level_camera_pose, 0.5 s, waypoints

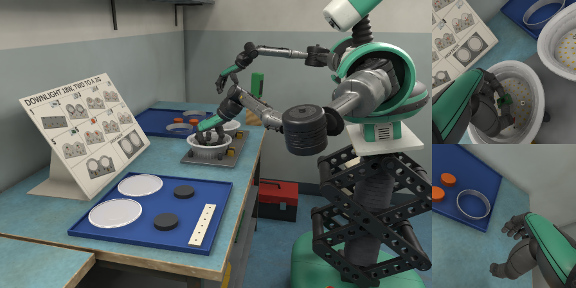R 55 328 1534, -1 100 1, -91 -1 41, 64, tips 15 7 124, 21 86 125, 4 87 125, -13 87 121, -27 89 109. L -23 420 1047, -1 100 2, 97 1 -26, 6, tips 18 -32 106, 19 -61 108, 6 -45 63, -10 -43 57, -22 -41 51. Base. Camera 1229, 0 36 93, 100 0 0
R514582634499600501409499541064t500500500i500500500m500500500r500500500l500500500 L494605512499600502597501474006t500500500i500500500m500500500r500500500l500500500 B500500500

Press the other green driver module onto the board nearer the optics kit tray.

R514582634500600501408499539064r500499500 L494607512500600502597501474000t501485492i502518489r500500499
